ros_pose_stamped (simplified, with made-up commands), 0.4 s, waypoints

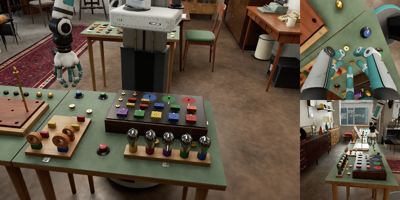R 471 -176 130, 0 0 -100, -21 98 0, 38, tips 0 -27 146, 26 -8 146, 16 22 147, -16 22 147, -26 -8 146. Base. Camera 1281 435 633, -82 -23 -53, -29 96 3
pose: {position: {x: 0.4706, y: -0.1756, z: 0.1299}, orientation: {x: 0.103, y: -0.995, z: 0.001, w: 0.001}}
gripper: {position: 0.0377}
thumb: {thumb_x: 0.0000, thumb_y: -0.0269, thumb_z: 0.1463}
index: {index_x: 0.0256, index_y: -0.0083, index_z: 0.1463}
middle: {middle_x: 0.0158, middle_y: 0.0218, middle_z: 0.1467}
ring: {ring_x: -0.0156, ring_y: 0.0217, ring_z: 0.1468}
little: {little_x: -0.0256, little_y: -0.0083, little_z: 0.1463}
base: {forward: 0.0000, left: 0.0000, turn_left: 0.000}

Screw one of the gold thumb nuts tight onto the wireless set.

pose: {position: {x: 0.4687, y: -0.1765, z: 0.1307}, orientation: {x: 0.099, y: -0.995, z: 0.001, w: -0.001}}
gripper: {position: 0.0381}
index: {index_x: 0.0263, index_y: -0.0081, index_z: 0.1464}
middle: {middle_x: 0.0154, middle_y: 0.0216, middle_z: 0.1469}
ring: {ring_x: -0.0154, ring_y: 0.0216, ring_z: 0.1469}
little: {little_x: -0.0263, little_y: -0.0081, little_z: 0.1464}
base: {forward: 0.0164, left: 0.0112, turn_left: 0.000}
